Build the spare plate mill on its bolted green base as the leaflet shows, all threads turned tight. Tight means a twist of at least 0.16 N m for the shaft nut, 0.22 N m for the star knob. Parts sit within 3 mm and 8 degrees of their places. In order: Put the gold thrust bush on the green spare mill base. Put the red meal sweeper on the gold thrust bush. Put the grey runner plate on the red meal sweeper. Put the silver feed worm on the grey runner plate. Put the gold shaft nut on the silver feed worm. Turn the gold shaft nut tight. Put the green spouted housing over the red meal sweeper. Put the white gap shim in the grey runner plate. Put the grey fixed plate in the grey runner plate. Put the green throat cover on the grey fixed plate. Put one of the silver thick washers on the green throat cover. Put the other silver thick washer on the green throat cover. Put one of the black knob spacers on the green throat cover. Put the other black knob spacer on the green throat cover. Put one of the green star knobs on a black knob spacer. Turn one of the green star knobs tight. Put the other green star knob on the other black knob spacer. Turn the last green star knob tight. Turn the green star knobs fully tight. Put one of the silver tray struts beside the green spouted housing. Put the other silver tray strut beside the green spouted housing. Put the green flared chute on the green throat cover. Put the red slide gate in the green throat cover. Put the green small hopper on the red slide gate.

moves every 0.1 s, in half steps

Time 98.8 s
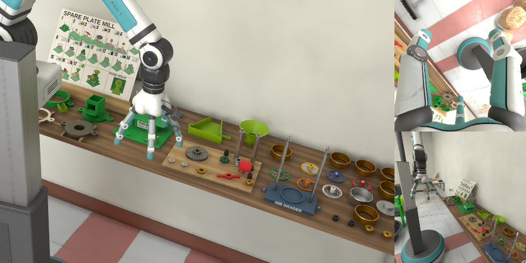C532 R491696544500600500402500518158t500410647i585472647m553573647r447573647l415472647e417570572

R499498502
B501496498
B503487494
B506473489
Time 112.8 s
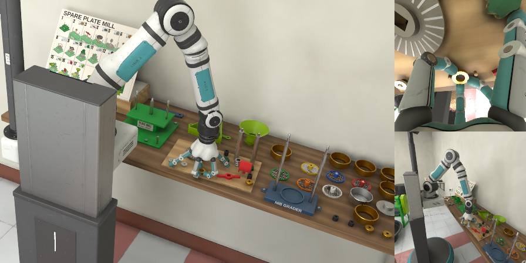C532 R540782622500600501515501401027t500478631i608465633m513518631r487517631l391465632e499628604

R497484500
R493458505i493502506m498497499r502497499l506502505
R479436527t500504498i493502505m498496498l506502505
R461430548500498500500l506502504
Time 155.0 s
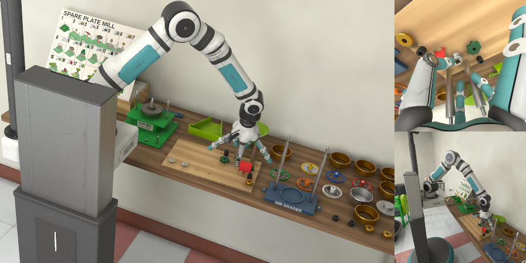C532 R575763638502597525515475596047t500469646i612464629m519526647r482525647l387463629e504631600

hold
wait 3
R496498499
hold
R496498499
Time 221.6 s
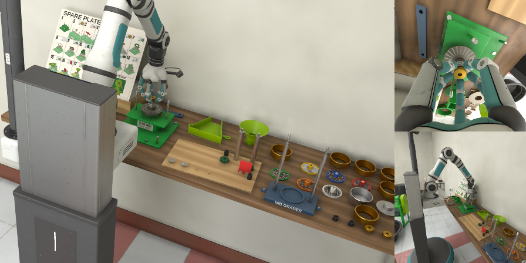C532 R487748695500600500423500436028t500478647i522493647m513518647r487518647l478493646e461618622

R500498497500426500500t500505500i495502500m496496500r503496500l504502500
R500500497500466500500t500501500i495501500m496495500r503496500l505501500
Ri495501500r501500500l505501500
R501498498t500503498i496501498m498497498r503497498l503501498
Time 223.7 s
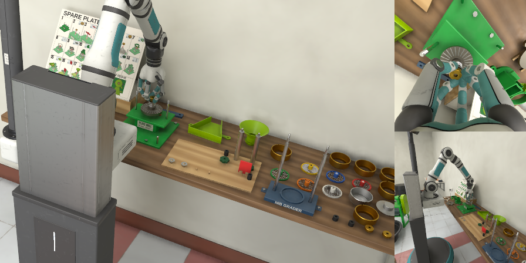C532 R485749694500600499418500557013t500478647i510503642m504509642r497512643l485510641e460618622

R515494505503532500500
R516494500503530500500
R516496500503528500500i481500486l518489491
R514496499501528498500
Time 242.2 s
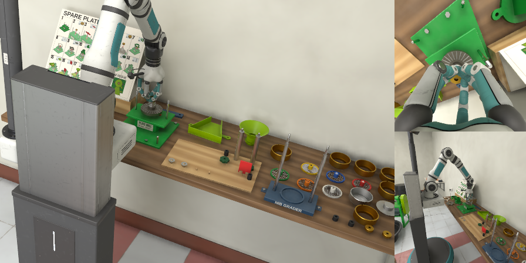C532 R484749695499600500527501596005t500489643i505495640m507502640r504512640l492486642e460619623

hold
Rt500493504i512500507m501508507r488499506l493509505
Rm502511507r489497506l495510505
Rm501510505r490495505l496511504
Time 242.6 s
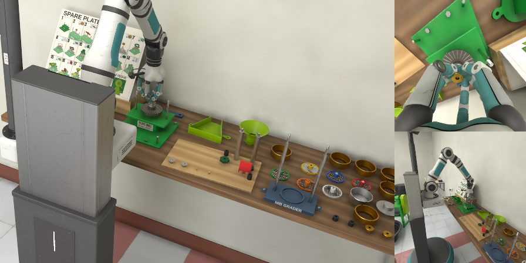C532 R485749695499600500527500596015t500484646i511494644m511508646r505516644l490484646e461619623

Rr490491503l496511501
Rt500505498i495502498m492495496r495487497l505513496
Rt500518490i475508484m483478483r512474481l524511483
Rt500529481i461512469m475467469r522466465l539511469
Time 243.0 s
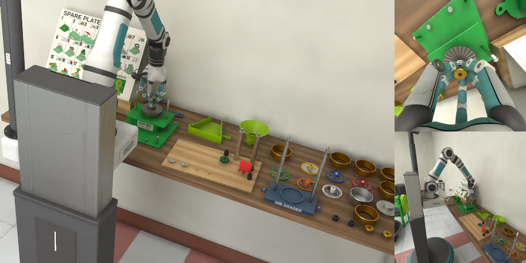C532 R487749695500600500527500596021t500480648i518494648m512513648r496517648l483492648e461619623

Rt500533477i458514462m472465462r525462458l544511462
Rt500524486i468511477m479474477r518471475l533508477
R503496497t500508496i489504494m492492494r499490497l513503493
R513488506t500493502i510500504m503512505r485508509l491502503
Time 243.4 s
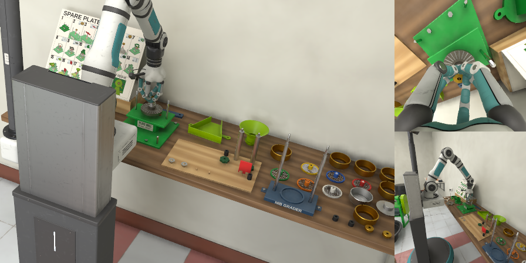C532 R485749694500600499527501596011t500488644i507492643m514499642r511508638l492487645e460619623

R509472508t500489503i514499504m504515505r482514509l489500502
R499456507t500488502i515499503m499518503r476512507l488501501
R469448508500502500500t500489501i512499501m500514501r476511504l487507499
R439448513t500494500m500510501r487505501l491505500
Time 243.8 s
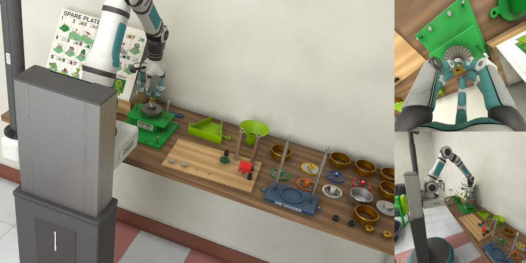C532 R484741696500600500527500596032t500475647i522491646m515517646r489521646l478488647e458616619

R419454515500502500500t500498500i504500500r495501500l495503500
R413460518500502500500m500502500l500501500
R415464519500502500500
R419468517
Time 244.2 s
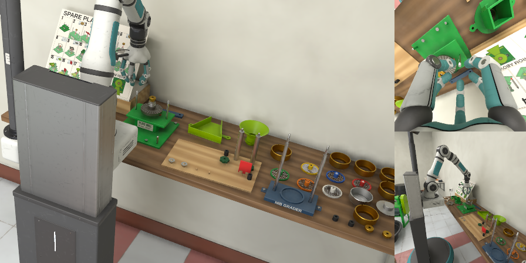C532 R465733700501600500529500596039t500472647i526491646m516521647r484523647l474492647e452614616

R436474513502502501500
R455480506
R479488503
R494494500
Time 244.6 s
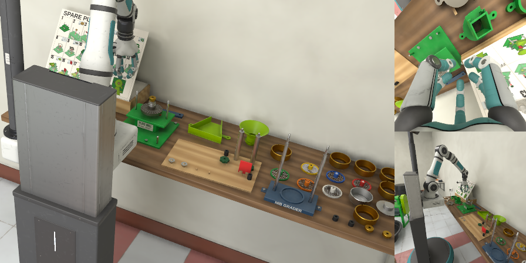C532 R455729703501600500530500595039t500472647i526491646m516521647r484522647l475492646e449614615

hold
hold
Rt500497501i504499502m502503501r498502501l495498502
R501498496t500482505i519494505m510515505r490514505l481493505
Rt500461505i558481501m524533505r476532505l441481500
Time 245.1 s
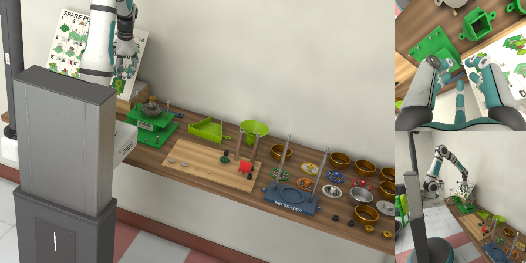C532 R455729703500600500530500596048t500468649i531490649m519525648r482525648l469490649e449614615

Rt500449500i576475485m531544500r468544500l424475485
Rt500456495i565479479m527538495r473538495l435479479
Ri537488480
Rt500489496i516495488r493510496l484495488
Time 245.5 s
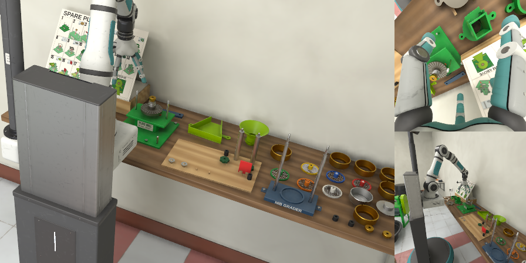C532 R455729703500600500530500596156t500414648i607465635m550569648r450569648l393465634e449614615

hold
hold
R479508503t500504500m500499500r500499500
R454516508500502500500t500507500m497496500r503496500
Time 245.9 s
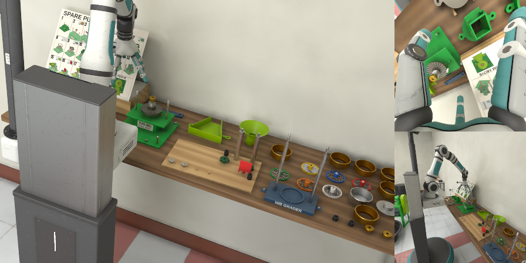C532 R453729703500600500530500596158t500411646i611464631m552572647r448572647l388463630e448614616

R426526513
R409532517500502500500t500504500m498497500r502497500
R401536517500502500500t500502500m498497500r502497500
R402536519502504501500t500502500m498497500r502497500
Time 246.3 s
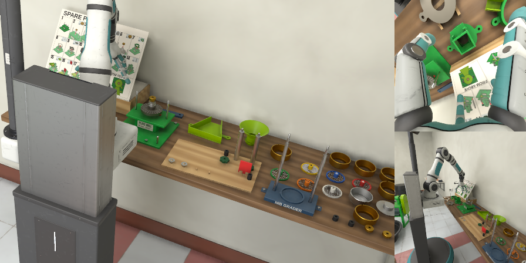C532 R435736707501600500531500595150t500418647i611464631m549568647r451568647l388463630e442617622

R402536519t500500501m501500500r499500500
R402534519502502501500t500507502i501500499m496494502r504494502l501500501
R401536517t500499500i502499498m500500499r500500499l500500499
R401536517502502501500t500503501m498497501r502498501
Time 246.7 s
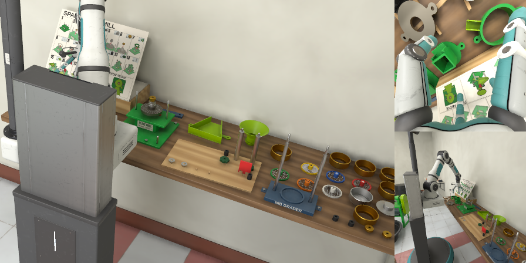C532 R414744712501600500533500594141t500422648i610464632m547564648r453564648l388464630e434623631

R402536519500504503500t500516501i499500500m491488502r509488502l502501501
R402536519t500499499i502500498m500501499r500501499l497499498
R402540519502502501500t500509500i500501500m494493501r506492501l498499498
R408542516502502501500t500490498i504499496m505507498r495506498l496499496
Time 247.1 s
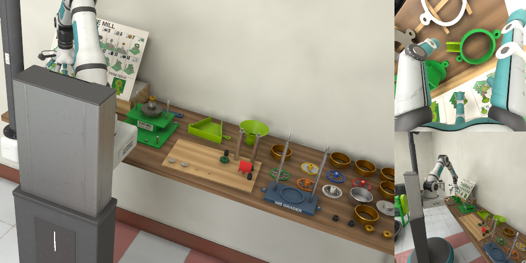C532 R392753717501600500535500594131t500427648i609465633m543560648r457560648l391464633e423632639

R431542512l496499496
R459536507i504498496l496499496
R483522501m502502499r498503499l498499498
Rl498499498
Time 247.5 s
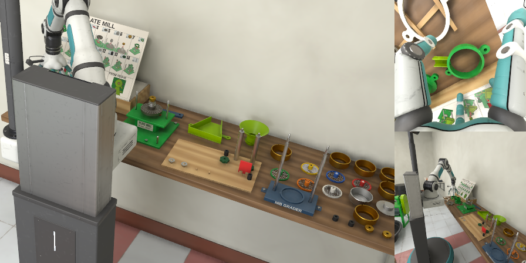C532 R382761719500600500536500593142t500421647i610464632m547564647r453564647l391465633e417639643

Ri504499496
R501496498l496499496
R500500500t500503500i502499498m499499500r501499500
R502516507t500502500r501500500
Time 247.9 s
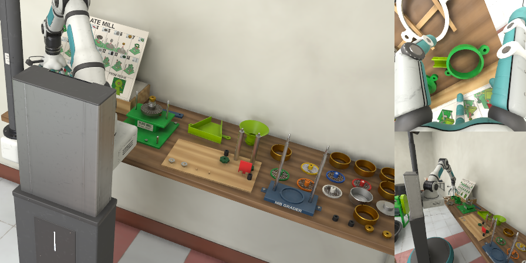C532 R382761719500600500536500593142t500421647i611464631m547564647r453564647l391465633e417639643

R502532513500502500500t500507501i501500499m497496501r503496501l497499497
R502548510t500501500i502500498m499499500r501498500l496499496
R502554504t500503501m498497501r502497501l496499497
R501548498t500497499m500501499r499501499l496499496
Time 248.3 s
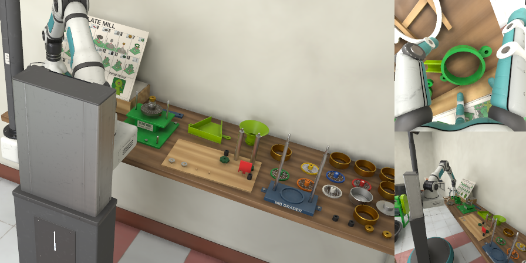C532 R382771721500600500537500593136t500425647i610465632m545561647r455562647l391465633e416645648

R501534496t500501500m499499500r501499500
R498518490t500507501i500500499m496495501r504494501l501500501
R494506482t500499500i504499496m501501500r500501500l499499499
R494500479i504499496r499502499
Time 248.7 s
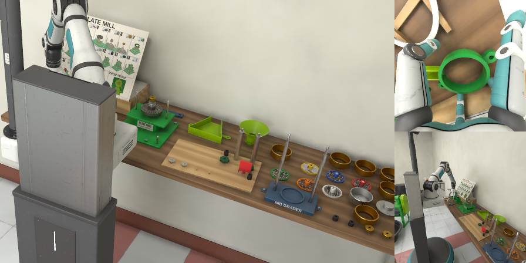C532 R381776720500600500536500593130t500428648i608465634m543560648r457560648l388464630e415647649

R497498485t500498499
R501498496t500504499m501502499
R505498504t500506500
R506498508
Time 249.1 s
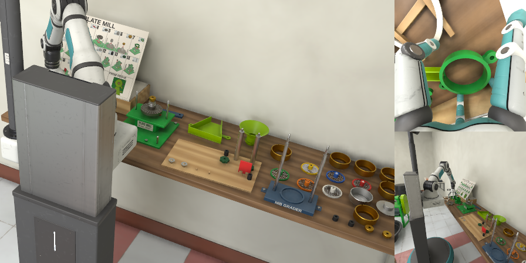C532 R381776719500600500536500593134t500428647i609465633m545563647r455562646l390464631e415647649

R505498510t500502500
R505498510
R503496508
R503496503
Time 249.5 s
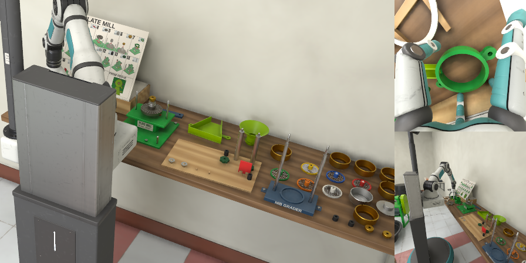C532 R382776721500600500536500593133t500430647i609465633m545563647r455562646l390464631e415648650

hold
hold
R501498498t500501500
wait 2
Rt500497500m499500500r500499500
Rt500500501i503499497m497497501r503496501
Rt500506500i500499500m494493501r505492501l501501501
Rt500513500i497500502m492489501r508489501l504502503
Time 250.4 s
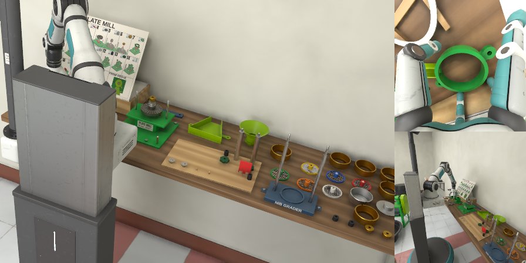C532 R382776721500600500536500593123t500434647i609465633m542558647r458557647l391464633e415648650

Rt500512500i495501504m493490501r507490501l506502505
Rt500492499i505499496m502502499r499502499l495498495
Rt500489500m502502499r499502499
Rt500496500i504499496m498498499r502497499l492497493
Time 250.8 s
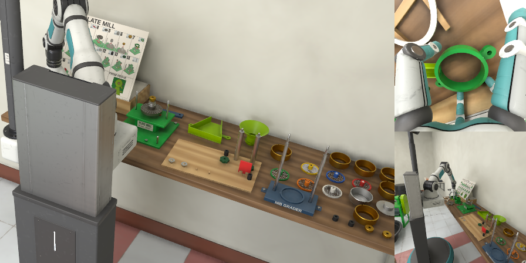C532 R382776721500600500537500593120t500431647i611464631m540555647r461554647l392465634e415648650

Rt500510500i498501502m493491500r507490500l498500498
Rt500504500i502499498m500501500r500499500l496499496
Rt500503500m501501500r499501500
Ri502499498m498498500r502498500
Rt500507499i499500501m494492499r506493499l498499498
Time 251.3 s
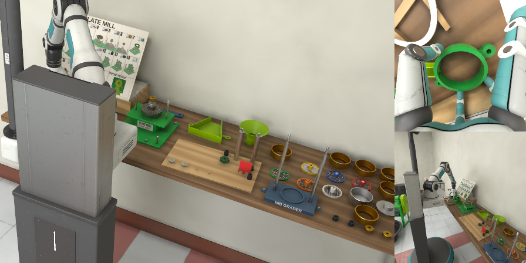C532 R382776721500600500536500593111t500437647i611464630m538552647r462551647l391465633e415648650

Rt500512499i496501504m492488499r509488499l502500501
Rt500513499i493502506m492490499l504501504
Rt500515499i493502506m491489499r509488499l505502504
Ri494502505l504501503
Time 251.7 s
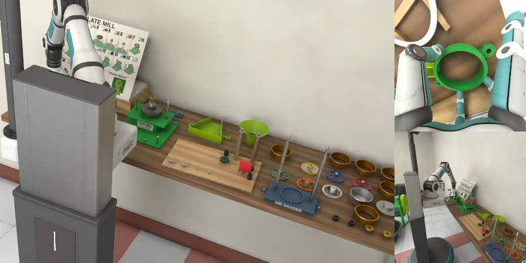C532 R382776721500600500537500593106t500439647i606465635m536549647r465549646l396466637e415648650

Ri495502504l504501503
Ri496502503m492489499l504501503
R501494498i497501502l502501501
R500476497
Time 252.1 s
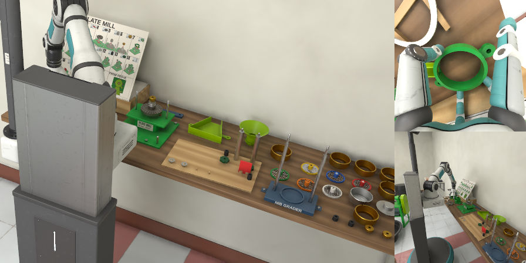C532 R382776721500600500537500593105t500439647i600468640m536549647r465549646l400467640e415648650

R503456497i498500501r508488499
R514434493i497501502
R528422489
R550416485
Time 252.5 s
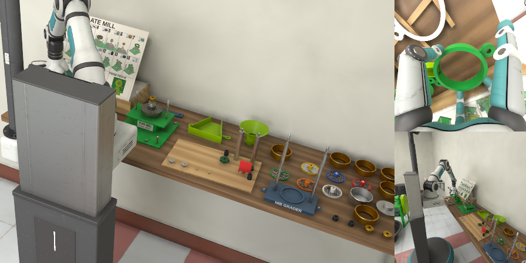C532 R384764721500600500536500593105t500439647i598468641m536549647r465548646l405469643e418640645

R571422482
R590438478
R602454474
R606464472498502499500
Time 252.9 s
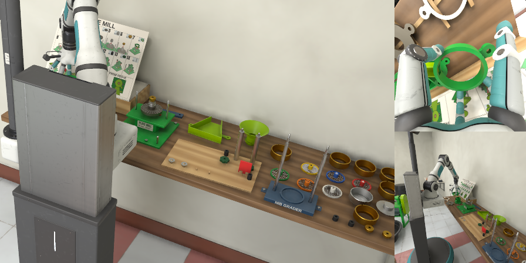C532 R402751716499600500536500593105t500439647i597469642m536549647r465548646l405469643e428629637

R606466472
R606466472
R607464473501502498500
R607464473
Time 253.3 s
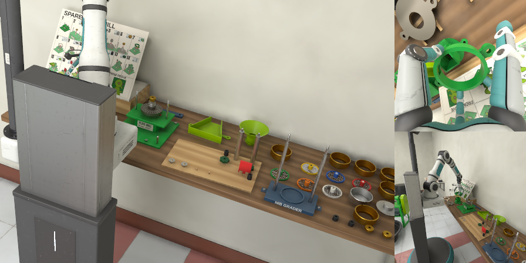C532 R425744711500600500538500593105t500439647i597469642m536549647r464548646l405469643e438621629

R606464472
R606466472498502499500
R606466472
R608472472
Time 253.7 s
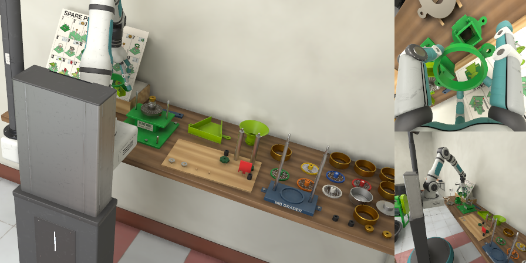C532 R447738705500600500539500592105t500439647i597469642m536549647r464548646l405469643e447616621

R608480472
R611488472
R611492472498502499500
R608492472
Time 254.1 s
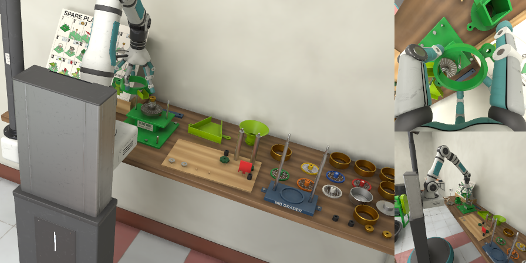C532 R470735699500600500539500592105t500439647i597469642m536549647r464548646l405469643e453615616

R602494474
R572506480501502498500
R542518488
R516514493
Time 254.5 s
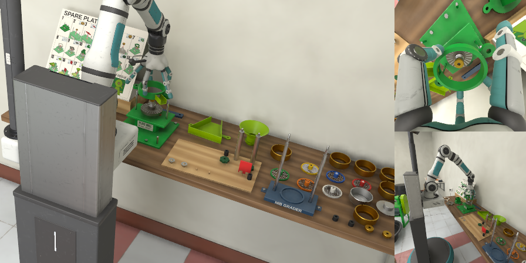C532 R486737695500600500540500592105t500439647i597469642m536549647r464548646l405469643e458615616

hold
hold
hold
hold
